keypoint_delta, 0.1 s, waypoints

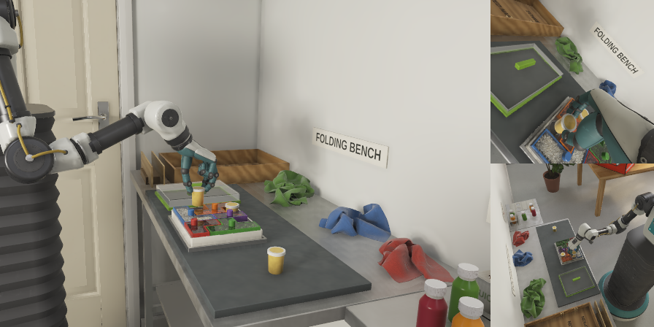R -117 310 1128, 1 100 1, 80 -1 60, 30, tips 15 23 124, 24 68 126, 6 68 125, -10 42 56, -22 41 51. Base. Camera 421, 1 21 98, 100 -3 0

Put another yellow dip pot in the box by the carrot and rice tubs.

R499504497513501515489500498t501509498i499495499m500497499r500500500l501499501 B500500500
